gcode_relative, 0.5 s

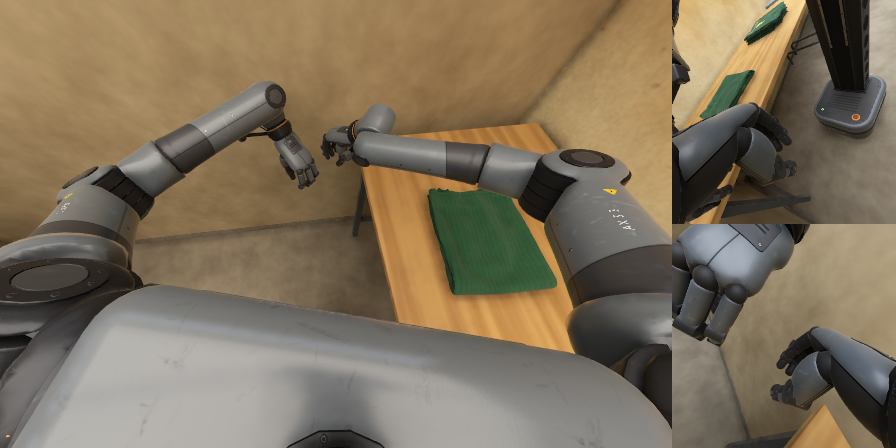R 626 97 89, 5 9 -99, 59 80 10, 24, tips 17 26 123, 25 67 125, 6 67 124, -14 67 121. L 523 191 90, 4 7 -100, 51 86 8, 23, tips 16 -27 123, 25 -67 125, 6 -67 124, -14 -67 121. Base. Head 9 62. Camera 117 11 621, 46 7 -88, 16 -99 0

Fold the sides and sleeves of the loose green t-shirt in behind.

T1 G91 G1 X-0.3 Y-2.4 Z0.5 A0.0 B0.0 C0.0 S24.5
T2 G91 G1 X0.6 Y-2.3 Z-0.4 A0.3 B0.3 C-0.5 S23.5
M100 (base) -58.2 5.8 -11.8
